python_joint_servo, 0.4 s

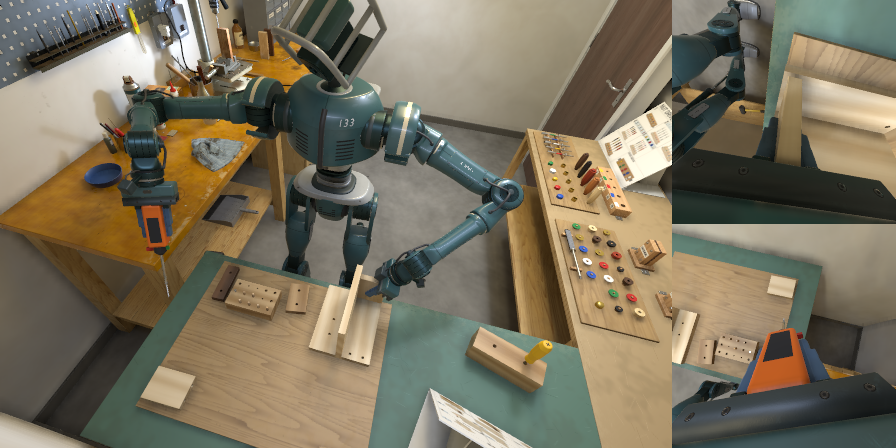R joints 91 71 -78 110 -96 77 13, 499 -315 344, 44 13 -89, 44 -90 8, 42. L joints 49 71 -81 113 -87 50 121, 346 226 85, -1 -50 -87, 100 -1 0, 18. Torso joints 482. Base. Camera 907 216 978, -66 -14 -74, -26 96 5
right.servo_j([1.592, 1.233, -1.362, 1.923, -1.670, 1.344, 0.228])
right.gripper.move(0.042)
left.servo_j([0.859, 1.243, -1.412, 1.980, -1.518, 0.865, 2.110])
left.gripper.move(0.018)
torso.move(0.482)
base.move(0.000, 0.000, 0.000)

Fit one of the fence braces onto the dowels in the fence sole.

right.servo_j([1.595, 1.225, -1.361, 1.916, -1.669, 1.350, 0.230])
right.gripper.move(0.032)
left.servo_j([0.870, 1.219, -1.472, 1.934, -1.524, 0.828, 2.087])
left.gripper.move(0.000)
